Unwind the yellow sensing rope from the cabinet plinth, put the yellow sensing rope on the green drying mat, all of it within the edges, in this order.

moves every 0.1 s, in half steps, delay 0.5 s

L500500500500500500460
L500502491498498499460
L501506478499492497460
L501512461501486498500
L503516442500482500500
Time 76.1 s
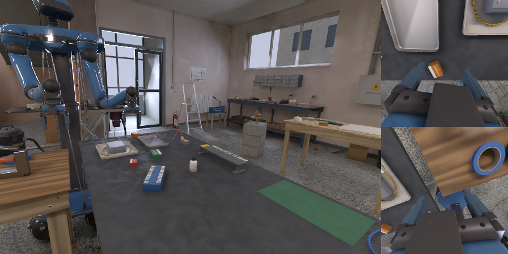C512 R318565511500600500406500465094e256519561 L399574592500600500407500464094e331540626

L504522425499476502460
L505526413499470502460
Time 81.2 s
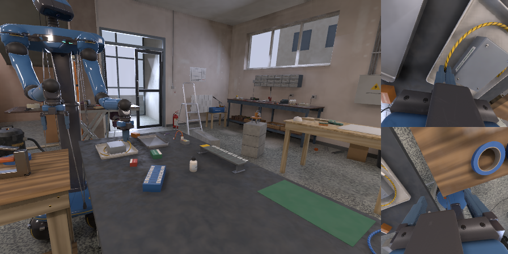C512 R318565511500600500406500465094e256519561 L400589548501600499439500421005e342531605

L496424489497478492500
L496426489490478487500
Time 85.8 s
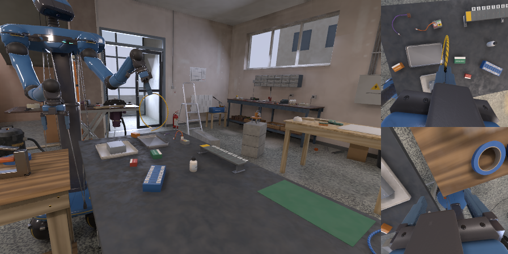C512 R318565512500600500406500465094e257519561 L441517546533595503523495403005e369501589

L500500500 B492518494
B491520493
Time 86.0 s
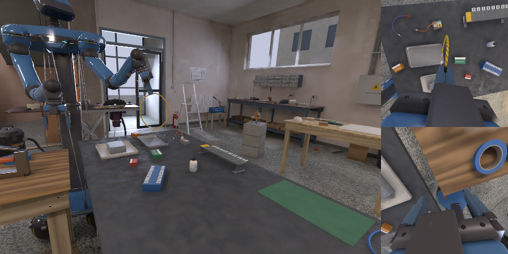C512 R319565513500600500406500465094e258519564 L443517547532595502522495403005e371500590

B490523492
B489524492
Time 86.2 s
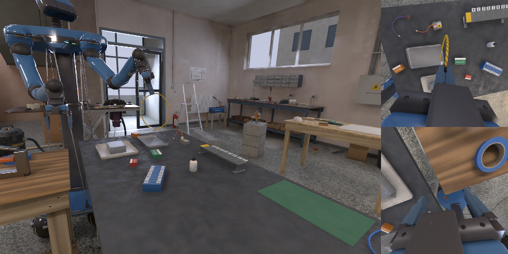C512 R321565515500600500406500466094e261519566 L445517548532595502522495403005e373500592

B489526491
B488528490
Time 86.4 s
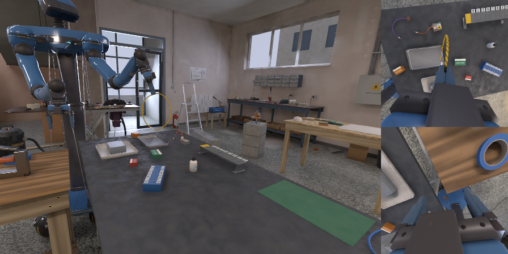C512 R323565517500600500406500467094e263519569 L447517549532595502521495402005e376500594

B487530490
B487531490
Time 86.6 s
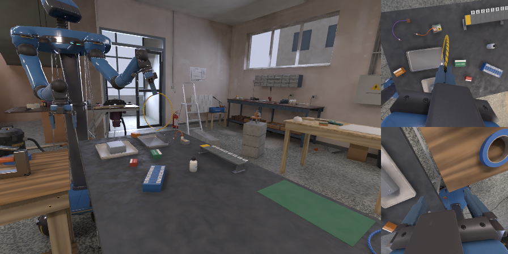C512 R325565520500600500405500468094e266519573 L449517550532595501520495402005e379500596

B486532489
B485534488
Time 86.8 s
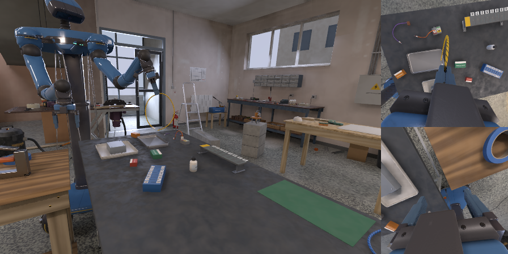C512 R327565523500600500405500469094e268519575 L452517551532595501519495402005e381500598

B485536488
B485537487
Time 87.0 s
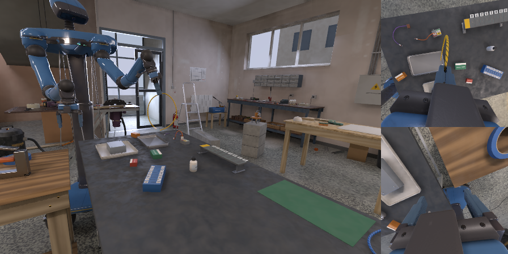C512 R331565527500600500404500471094e274519582 L456517553532595500517495402005e388500602

B483538487
B483539486
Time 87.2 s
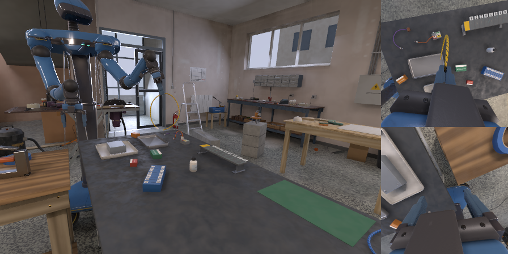C512 R334565530500600500404500472094e276519584 L459517555532595500516495401005e390500603

B483541486
B482542486
